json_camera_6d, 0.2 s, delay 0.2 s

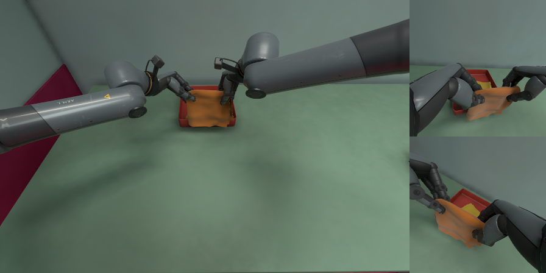R 59 -119 625, -23 71 66, -5 -69 72, 1, tips 17 40 122, 24 57 124, 6 58 124, -13 52 121. L -43 -134 616, 76 44 49, 5 70 -71, 0, tips 16 -34 125, 24 -51 125, 6 -50 126, -13 -48 121. Base. Head 0 49. Camera 537, 0 -66 -75
{"right": {"position": [0.059, -0.119, 0.625], "rotation": [-0.971, -0.133, -0.198, -0.053, -0.690, 0.722], "gripper": 0.001, "thumb": [0.017, 0.040, 0.122], "index": [0.024, 0.057, 0.124], "middle": [0.006, 0.058, 0.124], "ring": [-0.013, 0.052, 0.121]}, "left": {"position": [-0.043, -0.134, 0.616], "rotation": [0.652, -0.563, -0.507, 0.051, 0.700, -0.712], "gripper": 0.000, "thumb": [0.016, -0.034, 0.125], "index": [0.024, -0.051, 0.125], "middle": [0.006, -0.050, 0.126], "ring": [-0.013, -0.048, 0.121]}, "base": [0.000, 0.000, 0.000], "head": [-0.001, 0.849]}

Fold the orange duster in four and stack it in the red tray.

{"right": {"position": [0.059, -0.097, 0.629], "rotation": [-0.972, -0.142, -0.185, -0.075, -0.561, 0.824], "gripper": 0.000, "thumb": [0.018, 0.051, 0.118], "index": [0.023, 0.049, 0.121], "middle": [0.006, 0.053, 0.122], "ring": [-0.013, 0.052, 0.121]}, "left": {"position": [-0.043, -0.110, 0.622], "rotation": [0.646, -0.645, -0.408, 0.068, 0.581, -0.811], "gripper": 0.000, "thumb": [0.019, -0.057, 0.117], "index": [0.023, -0.037, 0.120], "middle": [0.006, -0.043, 0.122], "ring": [-0.013, -0.048, 0.121]}, "base": [0.000, 0.000, 0.000], "head": [-0.001, 0.850]}
